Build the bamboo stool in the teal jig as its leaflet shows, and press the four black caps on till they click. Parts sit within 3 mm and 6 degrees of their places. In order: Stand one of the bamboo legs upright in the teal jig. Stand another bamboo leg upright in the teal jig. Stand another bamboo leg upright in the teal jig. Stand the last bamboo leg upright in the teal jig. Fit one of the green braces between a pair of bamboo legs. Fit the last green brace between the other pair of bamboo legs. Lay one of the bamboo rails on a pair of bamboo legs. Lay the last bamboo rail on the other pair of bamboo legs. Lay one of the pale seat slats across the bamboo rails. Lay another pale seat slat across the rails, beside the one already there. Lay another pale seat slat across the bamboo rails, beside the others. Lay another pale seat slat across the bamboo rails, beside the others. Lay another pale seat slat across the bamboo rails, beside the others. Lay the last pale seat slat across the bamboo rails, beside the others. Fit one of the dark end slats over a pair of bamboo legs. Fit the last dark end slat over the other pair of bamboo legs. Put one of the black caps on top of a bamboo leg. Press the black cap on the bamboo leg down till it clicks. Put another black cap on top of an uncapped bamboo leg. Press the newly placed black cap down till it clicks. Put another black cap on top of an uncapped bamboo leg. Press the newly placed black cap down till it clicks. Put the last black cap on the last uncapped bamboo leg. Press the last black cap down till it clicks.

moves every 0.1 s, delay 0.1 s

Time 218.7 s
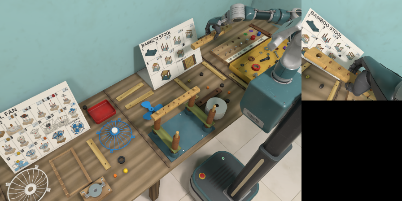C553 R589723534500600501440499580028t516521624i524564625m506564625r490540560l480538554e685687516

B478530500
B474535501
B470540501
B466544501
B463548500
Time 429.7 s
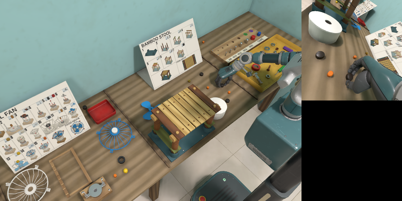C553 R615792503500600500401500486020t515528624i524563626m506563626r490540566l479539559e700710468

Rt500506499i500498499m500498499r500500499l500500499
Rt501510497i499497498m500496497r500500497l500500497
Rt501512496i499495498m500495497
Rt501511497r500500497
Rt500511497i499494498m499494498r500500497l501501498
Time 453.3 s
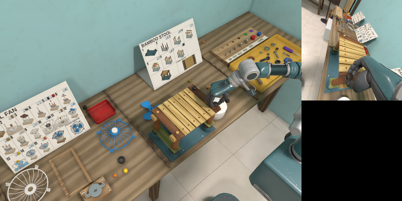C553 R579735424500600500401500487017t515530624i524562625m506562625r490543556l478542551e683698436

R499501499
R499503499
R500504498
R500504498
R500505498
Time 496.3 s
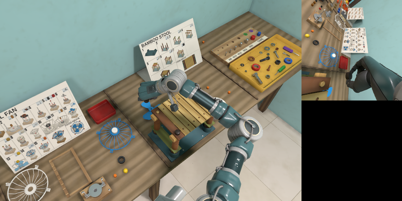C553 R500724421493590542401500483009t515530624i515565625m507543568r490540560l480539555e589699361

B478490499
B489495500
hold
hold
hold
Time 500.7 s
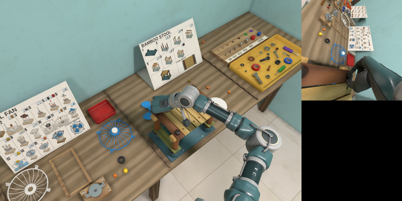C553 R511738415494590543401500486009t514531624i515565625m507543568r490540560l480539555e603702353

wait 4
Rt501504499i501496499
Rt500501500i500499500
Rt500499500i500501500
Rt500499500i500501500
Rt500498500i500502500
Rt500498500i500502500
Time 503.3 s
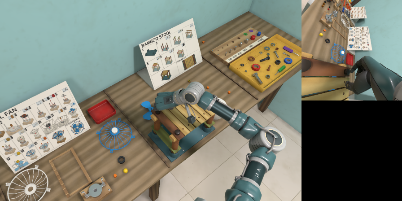C553 R516733415494590543401500486016t515525624i516568625m507543574r491540565l479538558e605700352

R500501498l500501501
R500504498
R500505499l500500501
R500505499
R500507498
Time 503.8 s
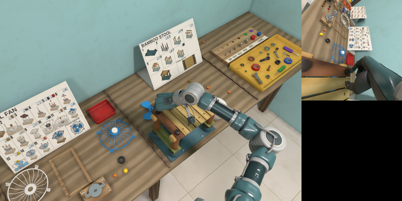C553 R515734415493590543401499486016t515525624i515568625m507543574r491540566l479539560e606700351

R500508498i500500501
R500510499i500501501
R501512499
R499500500500500500500
R500500500499500498500
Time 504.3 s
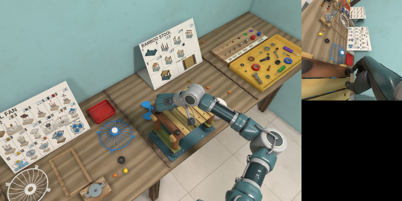C553 R515735415492589544401498486016t515525624i515568625m507543574r491540566l479539560e606700351

Ri500502500
Ri500501500
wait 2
R501500498
R501497498t500494500i501507500
R501492498500500499500t500488500i501514500
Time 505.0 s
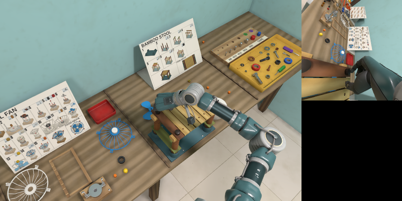C553 R515734415493590543401499486016t515525624i515569625m507543574r491540566l479539560e606700351

R502483495t500484500i501518500
R504476491t500482500i500517500
R510471485t500485500i499512500
R515470479t500490500
R521473471
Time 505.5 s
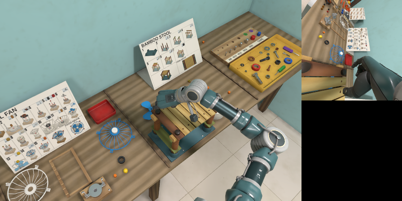C553 R518725412494590543401500486048t515504625i515592626m507543574r491540566l479539560e608698350

R526477465
R529479462
R528481462
R524484467
R520486473
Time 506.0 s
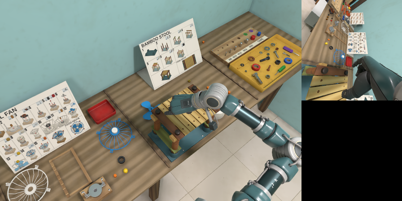C553 R533712393494590544401500486055t515499625i515594626m507543574r491540566l479539560e624691333

R514490480
R508494487
R503497493
hold
hold
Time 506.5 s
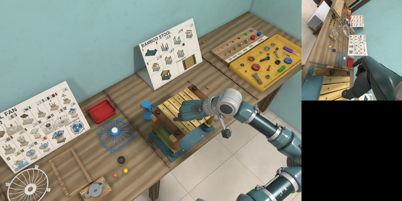C553 R538708385494590543401500486055t515499625i515594626m507543574r491540566l479539560e628689327

hold
hold
hold
hold
hold
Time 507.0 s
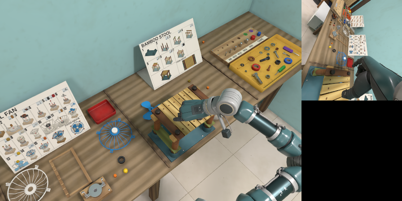C553 R538708385494590543401500486055t515499625i515594626m507543574r491540566l479539560e628689328

hold
hold
hold
hold
hold
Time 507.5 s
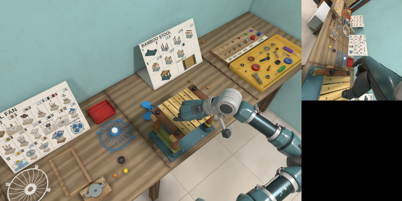C553 R538708385494590543401500486055t515499625i515594626m507543574r491540566l479539560e628689328

done
